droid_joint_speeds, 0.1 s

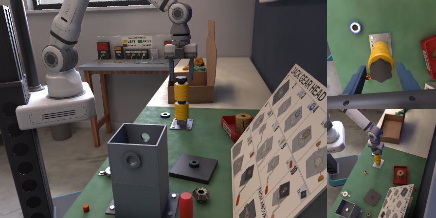R joints 39 25 102 0 53 84, 466 -326 189, 0 0 -100, 84 -54 0, 57. Torso joints 487. Camera 67 -1211 421, 32 88 -34, 93 -36 -4

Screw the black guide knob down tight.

[0.00, 0.00, 0.00, 0.00, 0.00, 0.00, 0.43, 0.000]
